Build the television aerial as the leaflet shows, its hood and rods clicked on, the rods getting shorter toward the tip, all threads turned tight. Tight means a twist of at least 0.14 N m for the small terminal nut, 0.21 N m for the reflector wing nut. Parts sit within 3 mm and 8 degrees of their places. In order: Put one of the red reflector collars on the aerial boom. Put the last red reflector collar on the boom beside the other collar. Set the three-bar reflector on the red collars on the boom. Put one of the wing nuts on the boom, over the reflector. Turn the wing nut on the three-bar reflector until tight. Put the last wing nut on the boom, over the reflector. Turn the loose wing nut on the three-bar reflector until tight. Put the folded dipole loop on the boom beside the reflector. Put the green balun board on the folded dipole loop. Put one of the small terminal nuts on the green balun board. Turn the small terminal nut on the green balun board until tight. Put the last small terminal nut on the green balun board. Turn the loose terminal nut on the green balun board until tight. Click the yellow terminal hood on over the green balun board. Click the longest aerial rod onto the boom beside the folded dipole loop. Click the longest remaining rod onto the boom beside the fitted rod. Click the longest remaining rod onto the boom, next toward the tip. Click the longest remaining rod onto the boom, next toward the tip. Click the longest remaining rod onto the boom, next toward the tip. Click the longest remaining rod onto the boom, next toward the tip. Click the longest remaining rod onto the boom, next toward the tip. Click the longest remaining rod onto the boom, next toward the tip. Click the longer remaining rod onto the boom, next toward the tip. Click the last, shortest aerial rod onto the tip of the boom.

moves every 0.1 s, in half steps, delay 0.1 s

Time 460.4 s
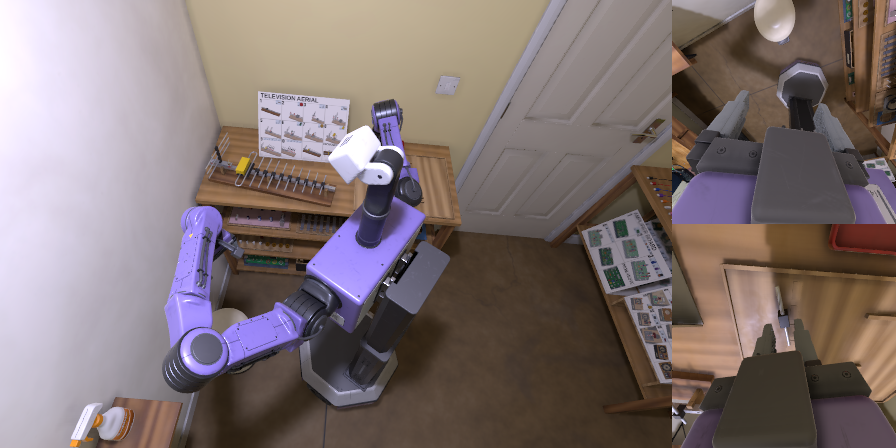C556 R563796548501600500598499518029e551687485 L426730363500600500560500580094e443663282

R501536501
R500528500
R500520500
R499512499
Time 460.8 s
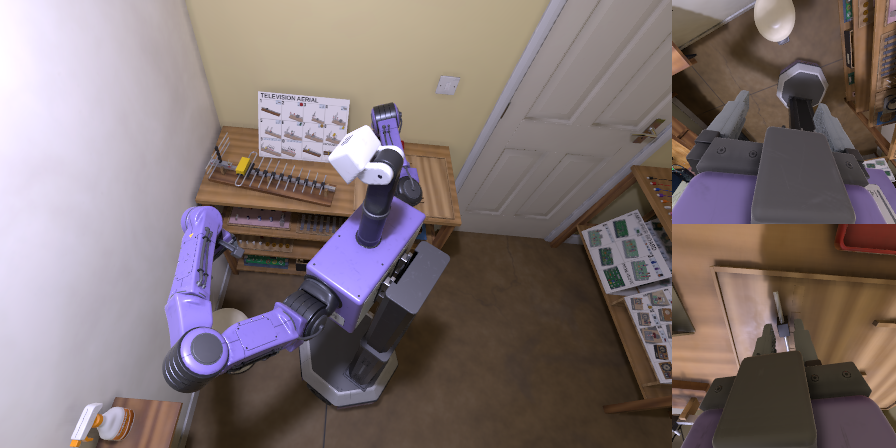C556 R563801548501600500598500518029e552690486 L426730364500600500560500580094e443663282

hold
hold
hold
R500500500499500501471
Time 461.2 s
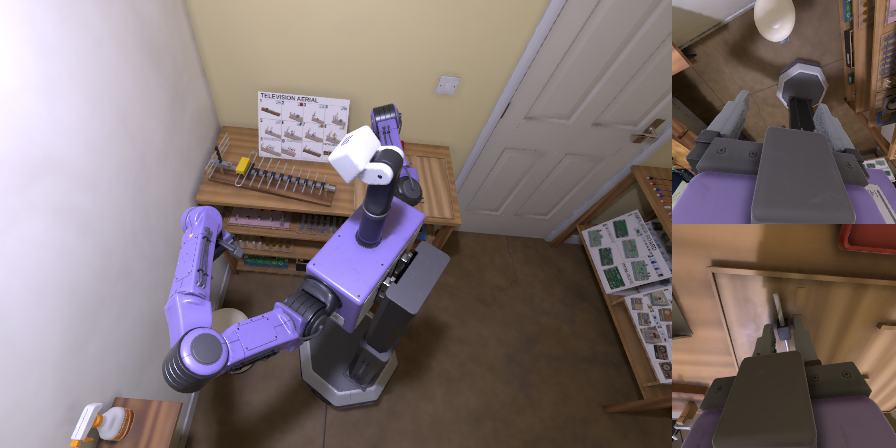C556 R563803548501600500598499518029e552691486 L426730363500600500560500580094e443663282

hold
hold
hold
hold
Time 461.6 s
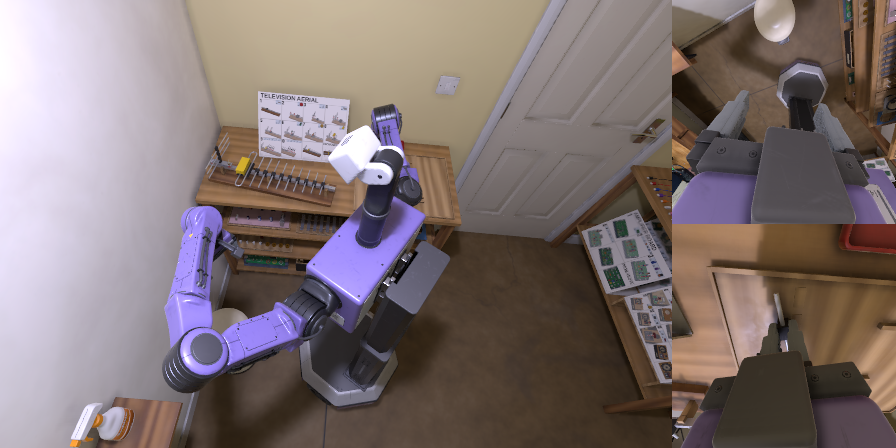C556 R563803548500600499598500518015e552692487 L426730363500600500560500580094e443663282

hold
R499476499
R494450494
R476426476501504499500
R456418451500508500500
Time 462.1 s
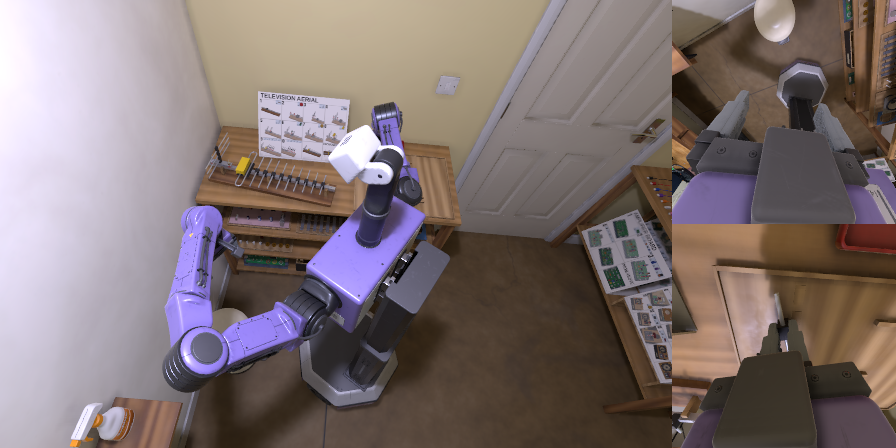C556 R562797547500600500598500518015e551686485 L426730364500600500560500580094e443663282

R429428424500514500500
R410440404500520500500e429410438
R399452392499522499500e419416428
R394458385499524499500e418426421
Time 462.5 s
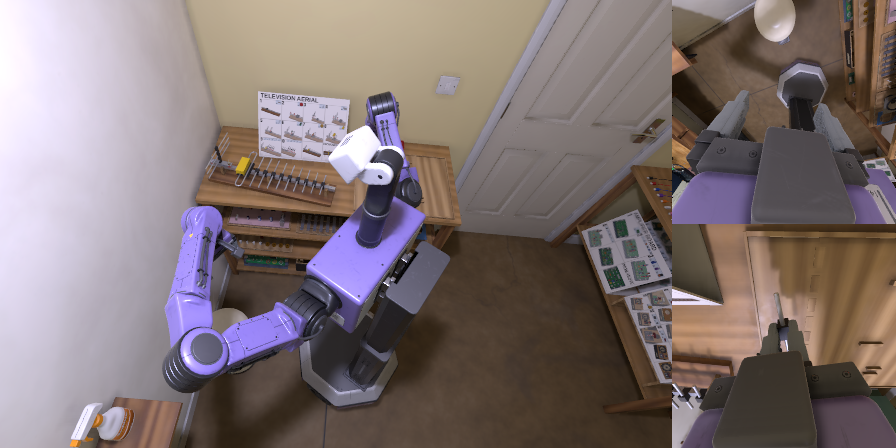C556 R551788536500600501599500510015e545675479 L426730363500600500560500580094e443663282

R392460382497524500500e424432415
R392462379499524501500e428440408
R392462379499524501500
R393462381499524501500
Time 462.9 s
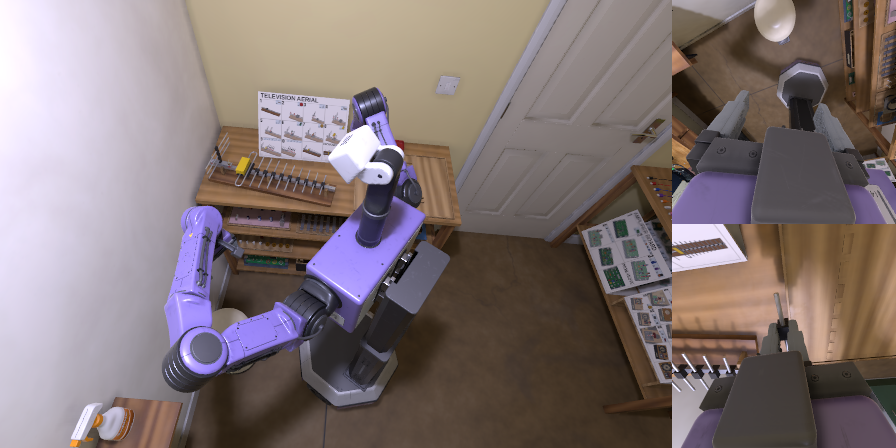C556 R533781516500600501600500496015e530661462 L426730363500600500560500580094e443663282

R397466385497524500500
R403470394497522500500
R421480412497518500500
R439490434497514500500
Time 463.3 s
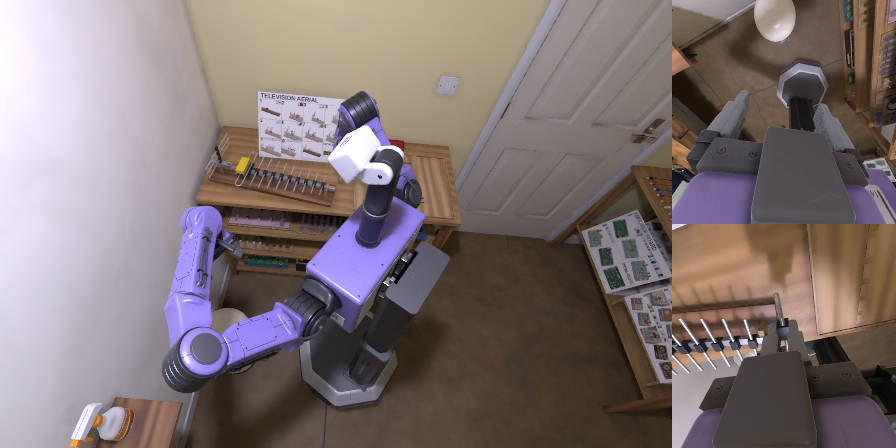C556 R517775499500600501599500484015e522655446 L426730363500600500560500580094e443663282

R453510448499510501500
R461526457499508501500
R469540468500506500500
R481546480
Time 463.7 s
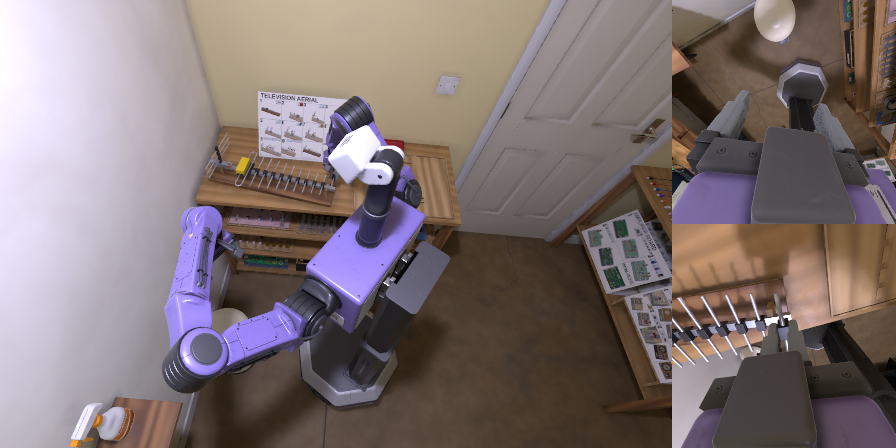C556 R511777492500600500598500479015e519655442 L426730363500600500560500580094e443663282

R489538489
R496526496
R499514499
hold
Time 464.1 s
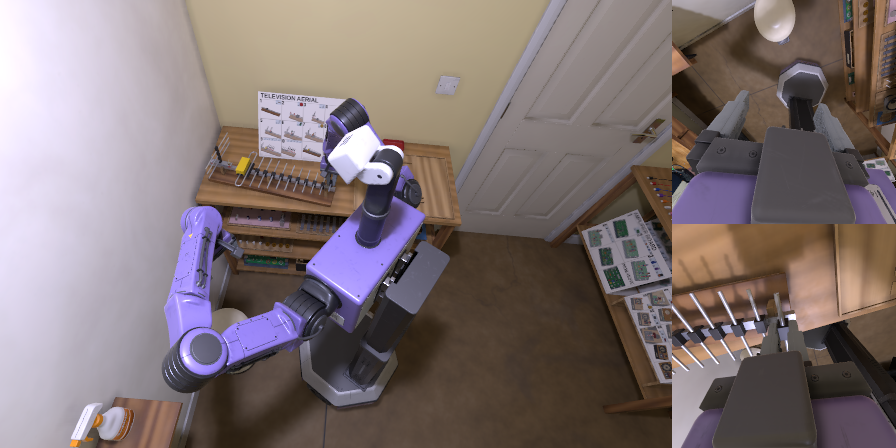C556 R509783491500600500598500478015e516658444 L426730363500600500560500580094e443663282

hold
hold
R500504500
R500510500
R500514500e493510504
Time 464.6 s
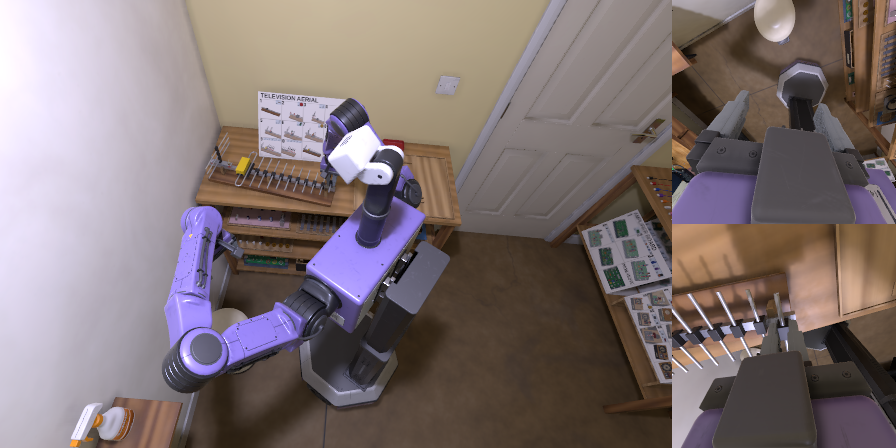C556 R509784490500600500598500478015e516659444 L426730363500600500560500580094e443663282

R500514500
R500514500
R500514500
R500518500
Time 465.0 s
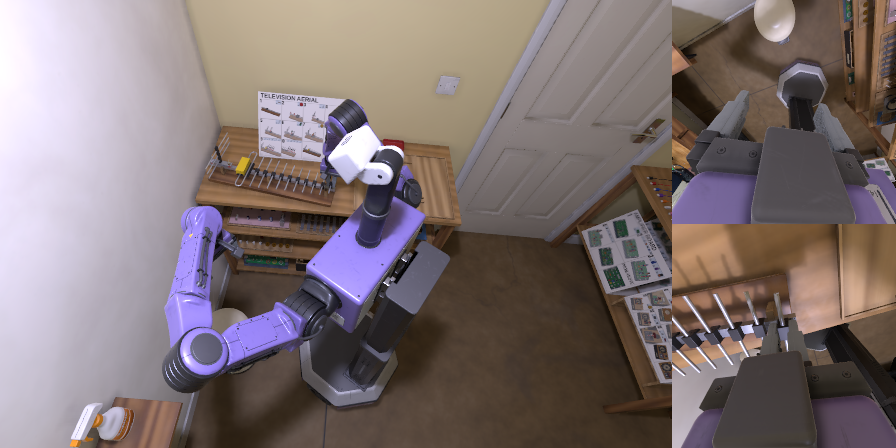C556 R509786491500600500598500478015e515661446 L426730363500600500560500580094e443663282

R500520500
R500520500
R500516500
R500510500
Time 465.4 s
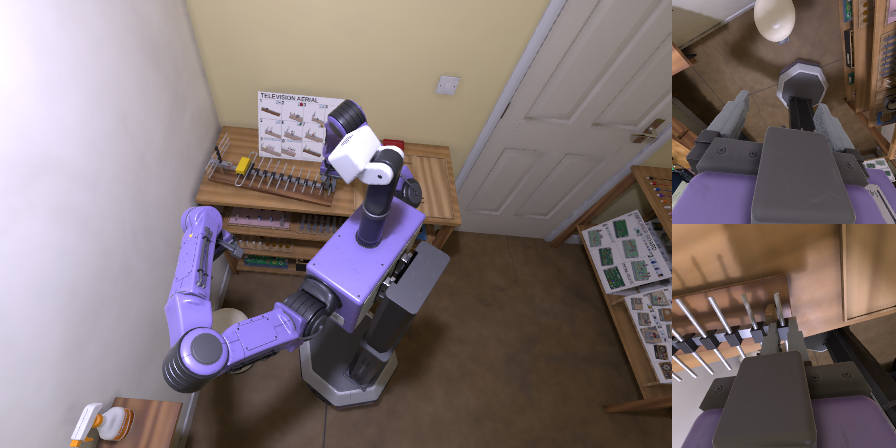C556 R509789491500600500598500478015e515662448 L426730363500600500560500580094e443663282

hold
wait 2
R500512500
R500518500
R500522500
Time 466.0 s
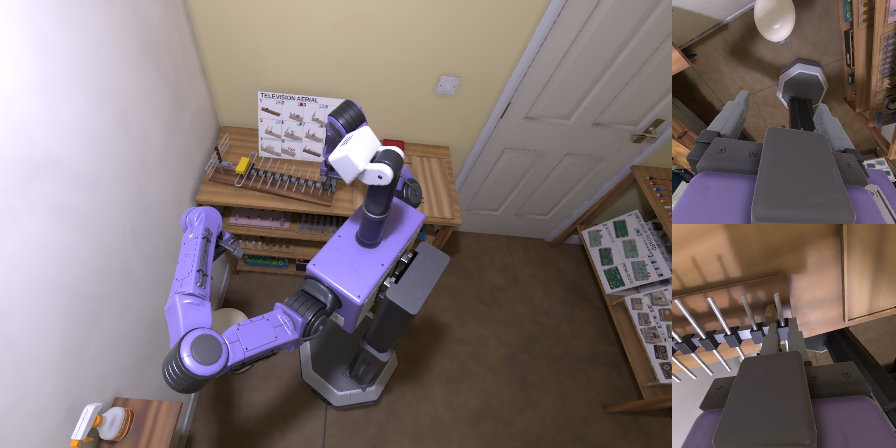C556 R509789491500600500598500478015e515662448 L426730363500600500560500580094e443663282

R500526500
R500526500
hold
R500516500
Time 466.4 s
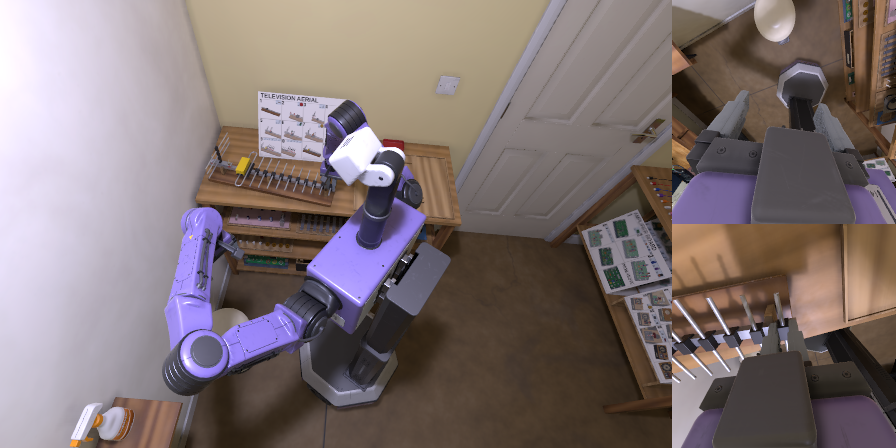C556 R509789491500600501598500478015e515663448 L426730363500600500560499580094e443663282

R500508500
R500502500
R500500500
hold
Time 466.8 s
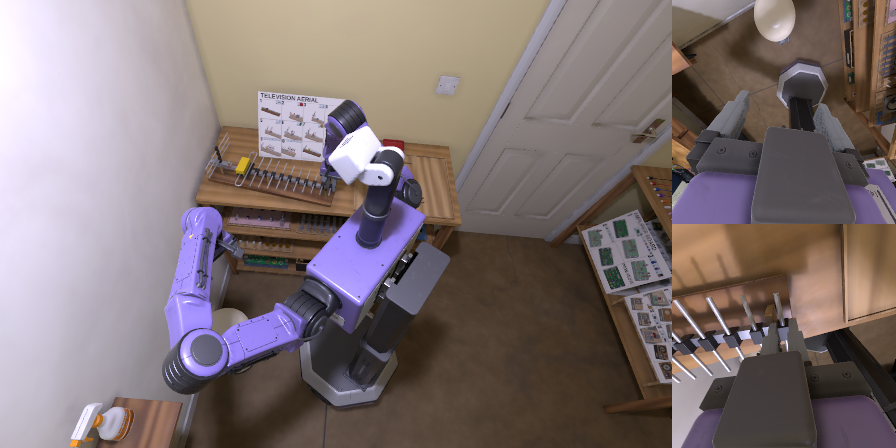C556 R509789491500600501598500478015e515662448 L426730363500600500560500580094e443663282

hold
hold
R500498500
R500496500
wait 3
R500496500500500500511
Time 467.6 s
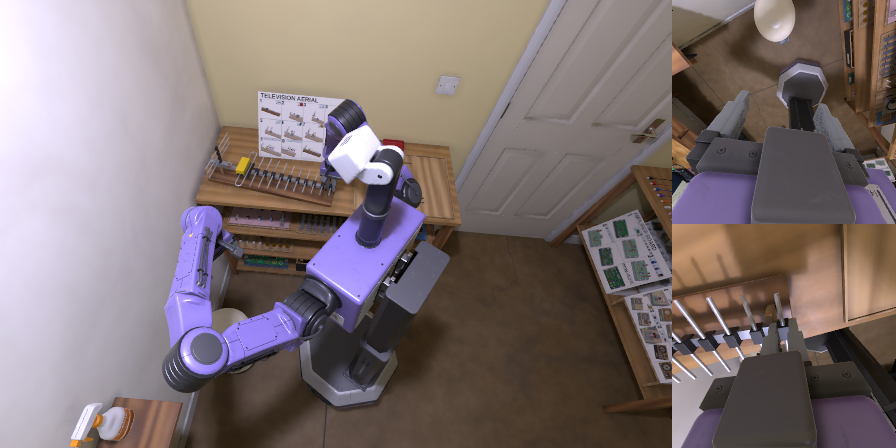C556 R509789491500600500598500478015e515662448 L426730364500600500560500580094e443663282

hold
hold
hold
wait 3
R500474500
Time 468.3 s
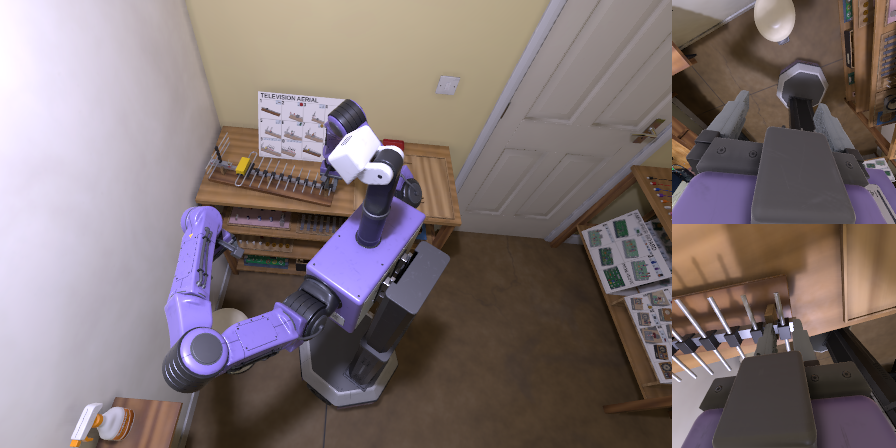C556 R509789491500600501598500478026e515662448 L426730363500600500560500580094e443663282

R500444500
R500408500
R501386499500500500533e520444425
R503374497e525444417
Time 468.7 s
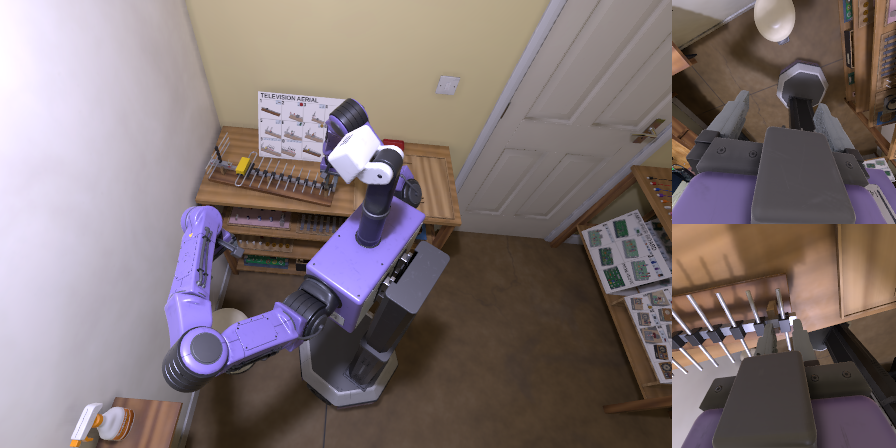C556 R509782491500600501598500478026e516658443 L426730364500600500560500580094e443663282

R503372494499500499540
R506386494499500499535e539454434
R506408494e542460454
R506442497
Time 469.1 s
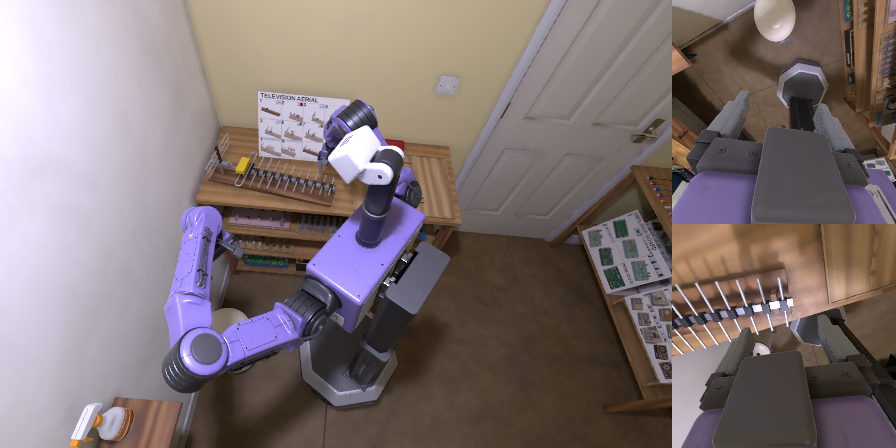C556 R509761490500600501598500478094e523648429 L426730363501600500560500580094e443663282

R503470497
hold
hold
hold
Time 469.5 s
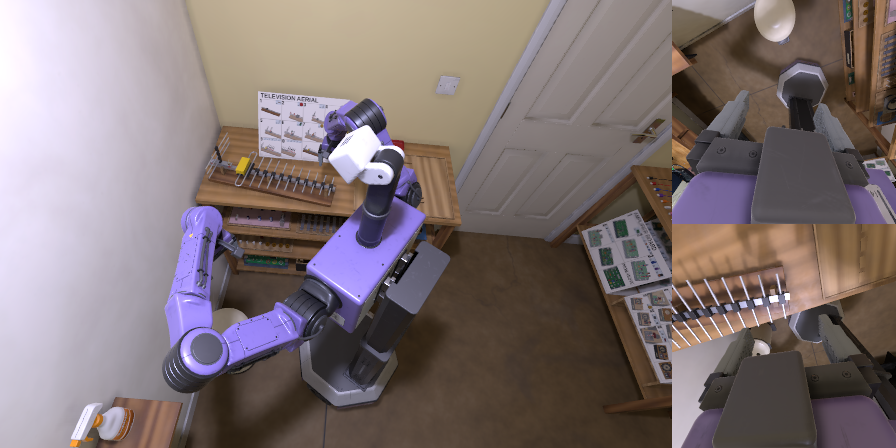C556 R510756490500600500598500478094e525646427 L426730363500600500560500580094e443663282

hold
hold
hold
hold
